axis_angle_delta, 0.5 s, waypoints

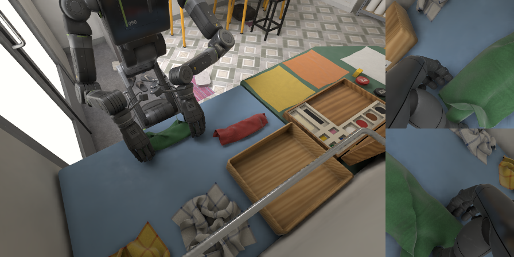R 518 -229 15, 0 0 -100, 99 13 0, 58, tips 15 10 124, 21 83 125, 4 84 125, -13 84 122, -27 85 110. L 521 -26 15, 0 0 -100, -99 12 0, 72, tips 15 -3 125, 21 -89 125, 4 -91 125, -13 -91 122, -28 -91 108. Base. Camera 926 -244 663, -50 28 -82, 52 85 -2

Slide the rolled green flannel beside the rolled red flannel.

right position: -0.1 0.0 -0.1; rotation: 0.02 0.99 -0.10 0.3; gripper: 3.3; thumb: 0.1 1.7 -0.2; index: 0.0 -1.2 -0.1; middle: 0.0 -0.8 0.0; ring: 0.0 -1.0 0.0; little: -0.1 -1.0 -0.1
left position: 0.0 0.0 -0.1; rotation: 0.08 0.99 -0.07 0.2; gripper: 4.9; thumb: 0.0 -1.3 0.0; index: 0.0 1.2 0.0; middle: 0.0 1.4 0.0; ring: 0.0 1.3 0.0; little: 0.0 1.2 0.1
base: 0.0 0.0 0.0
